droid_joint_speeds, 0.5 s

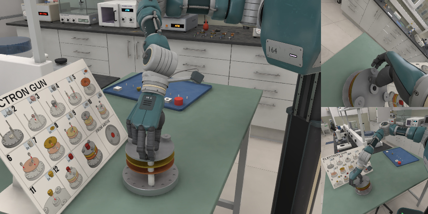R joints 97 28 -114 102 65 -38 46, 543 53 120, -1 1 -100, 72 69 0, 30, tips 15 24 125, 24 70 125, 6 70 125, -10 40 66, -22 39 59. Torso joints 760. Base. Camera 805 635 523, -40 -82 -41, -90 44 -1

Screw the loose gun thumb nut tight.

[-0.21, 0.03, 0.28, -0.39, 1.37, -0.07, -2.31, 0.69, 0.000, 0.000, 0.000, 0.000, 0.000, 0.000, 0.000, 0.000, 0.000, 0.000, 0.000, 0.000, 0.000, 0.000, 0.000, -0.007, 0.000, 0.000, 0.000]
